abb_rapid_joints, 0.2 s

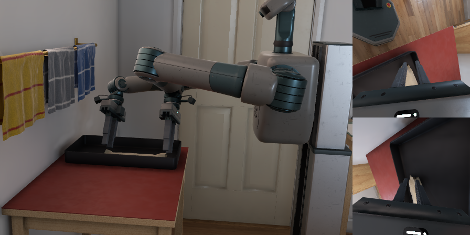R joints 78 34 -83 82 105 -63 -120, 697 -80 65, 2 58 -81, -32 -77 -55, 27. L joints 99 -10 -109 96 103 -99 92, 450 -50 69, 1 51 -86, 19 84 50, 29. Torso joints 627. Base. Camera 275 1408 539, 10 -97 -23, -99 -11 3
T_ROB_R: MoveAbsJ [78.1,34.2,-82.6,82.0,105.1,-63.3,-119.9], vmax, fine, tool0;
T_ROB_R: g_MoveTo 27.2;
T_ROB_L: MoveAbsJ [98.6,-10.0,-109.3,96.0,102.8,-98.5,91.5], vmax, fine, tool0;
T_ROB_L: g_MoveTo 29.4;
Set_torso [626.5];
Set_base [0.0,0.0,0.0];

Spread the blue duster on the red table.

T_ROB_R: MoveAbsJ [81.1,38.3,-84.3,89.5,101.0,-60.8,-104.4], vmax, fine, tool0;
T_ROB_R: g_MoveTo 31.2;
T_ROB_L: MoveAbsJ [100.6,-6.1,-106.5,100.9,101.1,-96.9,85.4], vmax, fine, tool0;
Set_torso [625.2];
Set_base [0.0,-0.1,0.0];
